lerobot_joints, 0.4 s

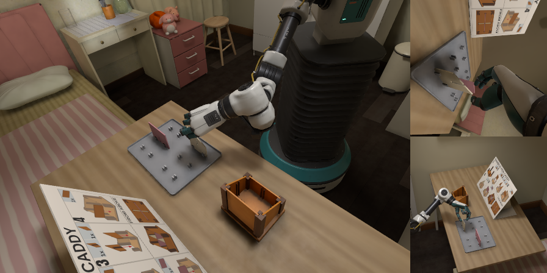R joints 46 26 68 -40 -91 4, 495 -601 115, -58 -58 -57, 71 -71 0, 27, tips 15 26 125, 24 68 126, 6 68 126, -10 40 66, -22 39 59. Torso joints 221. Base. Camera 1020 -485 601, -70 -10 -71, -3 99 -11
{"j1.pos": 46.4, "j2.pos": 26.3, "j3.pos": 67.6, "j4.pos": -40.2, "j5.pos": -91.1, "j6.pos": 4.0, "grip.pos": 28, "thumb_x.pos": 15.1, "thumb_y.pos": 25.6, "thumb_z.pos": 124.7, "index_x.pos": 23.5, "index_y.pos": 67.8, "index_z.pos": 125.6, "middle_x.pos": 6.0, "middle_y.pos": 68.2, "middle_z.pos": 125.7, "ring_x.pos": -9.8, "ring_y.pos": 40.2, "ring_z.pos": 66.0, "little_x.pos": -21.6, "little_y.pos": 39.3, "little_z.pos": 59.0, "t1.pos": 220.8, "forward.pos": 0.0, "left.pos": 0.0, "turn_left.pos": 0.0}

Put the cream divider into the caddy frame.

{"j1.pos": 45.6, "j2.pos": 26.3, "j3.pos": 67.4, "j4.pos": -40.2, "j5.pos": -90.4, "j6.pos": 5.4, "grip.pos": 21, "thumb_x.pos": 15.0, "thumb_y.pos": 31.6, "thumb_z.pos": 124.7, "index_x.pos": 23.5, "index_y.pos": 61.8, "index_z.pos": 125.6, "middle_x.pos": 6.0, "middle_y.pos": 62.2, "middle_z.pos": 125.7, "ring_x.pos": -9.8, "ring_y.pos": 40.4, "ring_z.pos": 65.7, "little_x.pos": -21.2, "little_y.pos": 39.3, "little_z.pos": 58.4, "t1.pos": 220.9, "forward.pos": 0.0, "left.pos": 0.0, "turn_left.pos": 0.0}
